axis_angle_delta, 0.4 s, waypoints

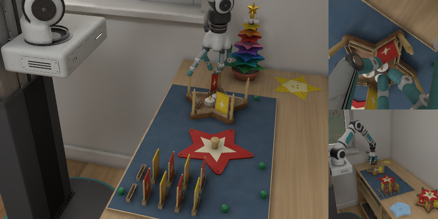R 543 299 895, -1 2 -100, 93 -38 -2, 16, tips 0 -16 146, 111 -36 131, 9 13 146, -10 13 147, -112 -36 129. Base. Camera 691 -1012 1561, -21 81 -54, 97 25 0

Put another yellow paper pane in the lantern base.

position: -2.8 -15.3 2.1; rotation: -0.07 -0.05 1.00 6.8; gripper: 1.6; thumb: 0.0 0.0 0.1; index: 0.3 -0.1 -0.3; middle: 0.0 0.0 0.0; ring: 0.0 0.0 0.0; little: 0.0 0.0 0.1
